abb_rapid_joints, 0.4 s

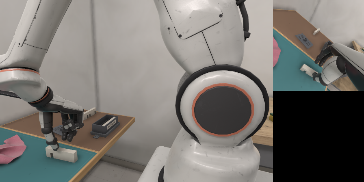R joints -9 17 125 -68 59 113, 528 -64 887, 2 0 -100, 17 -99 1, 36, tips 21 38 177, 34 95 178, 9 95 178, -14 57 93, -30 55 84. Torso joints 532. Base. Camera 73 283 1190, 41 -88 -23, -91 -42 0
MoveAbsJ [-8.7,17.2,125.0,-67.9,58.5,112.8], vmax, fine, tool0;
g_MoveTo 35.8;
Set_thumb [21.2,38.0,176.6];
Set_index [34.1,95.2,178.0];
Set_middle [9.4,95.0,177.8];
Set_ring [-13.8,56.7,93.3];
Set_little [-30.1,55.5,84.3];
Set_torso [531.5];
Set_base [0.0,0.0,0.0];

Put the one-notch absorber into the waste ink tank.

MoveAbsJ [-9.7,15.2,128.7,-67.4,58.9,114.7], vmax, fine, tool0;
g_MoveTo 35.7;
Set_thumb [21.4,38.1,176.6];
Set_index [34.1,95.2,177.9];
Set_middle [9.4,95.1,177.7];
Set_ring [-13.9,56.8,92.9];
Set_little [-30.2,55.5,83.4];
Set_base [-0.2,-0.1,0.0];
